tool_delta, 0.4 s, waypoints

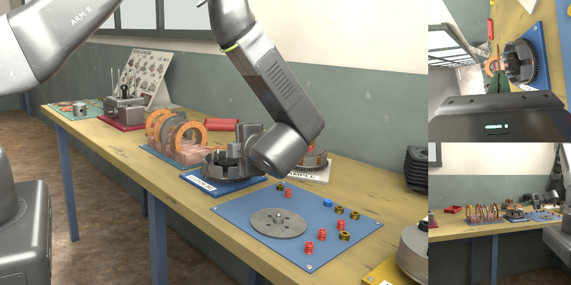R 53 262 770, -27 28 92, 8 96 -27, 2. Base. Camera 360, 0 31 95, 100 -2 0

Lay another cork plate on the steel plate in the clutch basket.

R500505501500500500498 B500500500
